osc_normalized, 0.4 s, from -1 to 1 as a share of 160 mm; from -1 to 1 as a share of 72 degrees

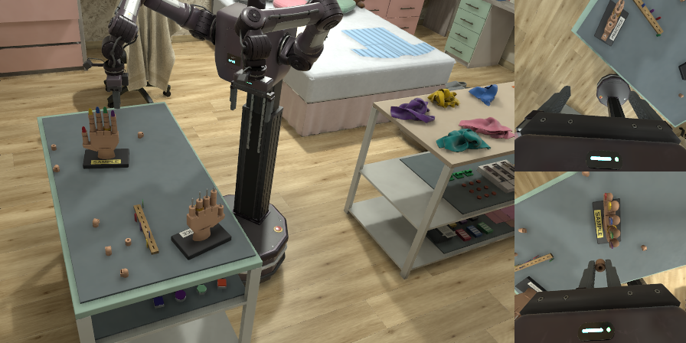R 551 -274 1125, 0 0 -100, -79 -61 0, 18. L 530 246 1264, -1 0 -100, 0 -100 0, 110. Base. Camera 1692 812 1978, -74 -33 -59, -47 88 10

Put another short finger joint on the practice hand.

[-0.010, 0.015, 0.009, -0.002, -0.001, 0.000, 1.00, -0.012, 0.016, 0.004, -0.002, -0.001, 0.000, -1.00, 0.161, 0.400, 0.132]
